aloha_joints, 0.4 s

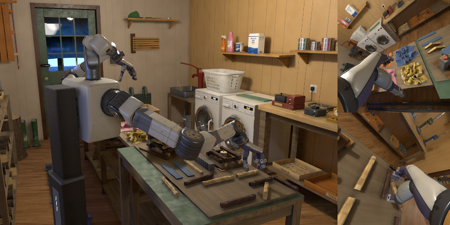R joints 38 63 -39 84 37 -67 38, 584 -546 90, -9 -20 -98, 91 -42 0, 50, tips 15 15 124, 24 79 125, 6 79 126, -10 40 66, -22 39 59. L joints 106 76 -68 110 -94 93 -147, 480 380 436, 0 0 -100, -100 0 0, 96, tips 15 12 123, 21 -106 124, 4 -106 125, -13 -107 122, -28 -104 102. Torso joints 754. Base. Camera -593 -1330 685, 62 75 -23, 77 -64 0
[1.858, 1.334, -1.193, 1.923, -1.638, 1.626, -2.569, 1.00, 0.015, 0.012, 0.123, 0.021, -0.106, 0.124, 0.004, -0.106, 0.125, -0.013, -0.107, 0.122, -0.028, -0.104, 0.102, 0.655, 1.098, -0.678, 1.469, 0.637, -1.170, 0.669, 0.52, 0.015, 0.015, 0.124, 0.024, 0.079, 0.125, 0.006, 0.079, 0.126, -0.010, 0.040, 0.066, -0.022, 0.039, 0.059, 0.754, 0.000, 0.000, 0.000]

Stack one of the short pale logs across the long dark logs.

[1.858, 1.333, -1.193, 1.922, -1.638, 1.626, -2.569, 1.00, 0.015, 0.012, 0.123, 0.021, -0.106, 0.124, 0.004, -0.106, 0.125, -0.013, -0.107, 0.122, -0.028, -0.104, 0.102, 0.666, 1.071, -0.655, 1.361, 0.546, -1.291, 0.862, 0.52, 0.015, 0.015, 0.124, 0.024, 0.079, 0.125, 0.006, 0.080, 0.125, -0.010, 0.040, 0.066, -0.021, 0.039, 0.059, 0.754, 0.000, 0.000, 0.000]
